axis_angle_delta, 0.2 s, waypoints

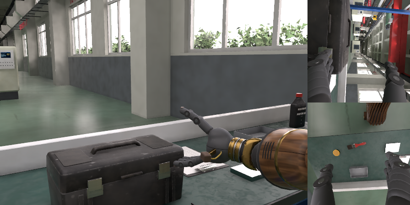R 435 -370 499, 0 0 -100, 0 100 0, 126, tips 0 -75 145, 23 74 147, 0 74 147, -23 74 147. L 436 458 244, 94 34 3, -2 -2 100, 126, tips 0 76 145, 23 -74 147, 0 -74 147, -23 -74 147. Camera -181 930 469, 85 -51 -16, -52 -86 -1

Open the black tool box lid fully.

right position: 0.0 0.0 0.0; rotation: 0.61 -0.70 -0.37 0.1
left position: -1.8 1.0 0.5; rotation: 0.35 -0.21 0.91 6.0; thumb: 0.0 0.0 0.0
